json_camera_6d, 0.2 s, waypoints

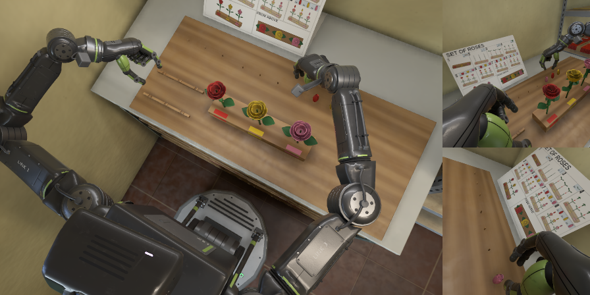R 253 -207 939, 6 24 97, -31 -92 25, 29, tips 15 25 124, 24 69 125, 6 70 125, -10 40 65, -22 39 58. L -200 -211 849, 51 51 69, -72 70 1, 31, tips 15 -15 125, 15 -79 126, 6 -44 74, -10 -40 66, -22 -39 59. Base. Camera 1017, -14 -21 -97
{"right": {"position": [0.253, -0.207, 0.939], "rotation": [-0.949, 0.315, -0.025, -0.311, -0.918, 0.248], "gripper": 0.029, "thumb": [0.015, 0.025, 0.124], "index": [0.024, 0.069, 0.125], "middle": [0.006, 0.070, 0.125], "ring": [-0.010, 0.040, 0.065], "little": [-0.022, 0.039, 0.058]}, "left": {"position": [-0.200, -0.211, 0.849], "rotation": [0.474, 0.502, -0.723, -0.717, 0.697, 0.014], "gripper": 0.031, "thumb": [0.015, -0.015, 0.125], "index": [0.015, -0.079, 0.126], "middle": [0.006, -0.044, 0.074], "ring": [-0.010, -0.040, 0.066], "little": [-0.022, -0.039, 0.059]}, "base": [0.000, 0.000, 0.000]}

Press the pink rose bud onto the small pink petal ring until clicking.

{"right": {"position": [0.260, -0.201, 0.966], "rotation": [-0.938, 0.347, -0.021, -0.341, -0.907, 0.247], "gripper": 0.030, "thumb": [0.015, 0.024, 0.124], "index": [0.024, 0.069, 0.125], "middle": [0.006, 0.070, 0.125], "ring": [-0.010, 0.040, 0.065], "little": [-0.021, 0.039, 0.059]}, "left": {"position": [-0.201, -0.211, 0.849], "rotation": [0.475, 0.502, -0.723, -0.717, 0.697, 0.014], "gripper": 0.031, "thumb": [0.015, -0.015, 0.125], "index": [0.015, -0.079, 0.126], "middle": [0.006, -0.044, 0.074], "ring": [-0.010, -0.040, 0.066], "little": [-0.022, -0.039, 0.059]}, "base": [0.000, 0.000, 0.000]}
